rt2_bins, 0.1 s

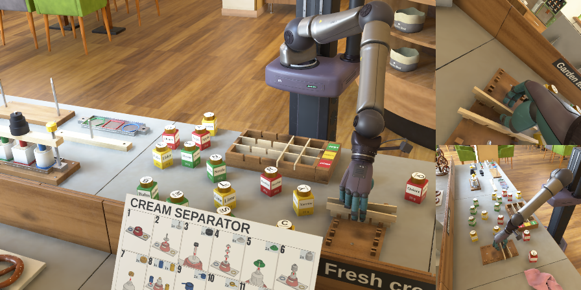R 590 407 38, 0 0 -100, 99 13 0, 22, tips 15 29 124, 24 65 125, 6 65 125, -10 40 66, -21 39 60. Base. Camera 1737 701 881, -74 -47 -48, -51 86 -5

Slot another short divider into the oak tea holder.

0 127 127 128 128 128 128 213 128 132 128 128 124 128 128 124 128 128 128 128 128 128 128 128 128 128
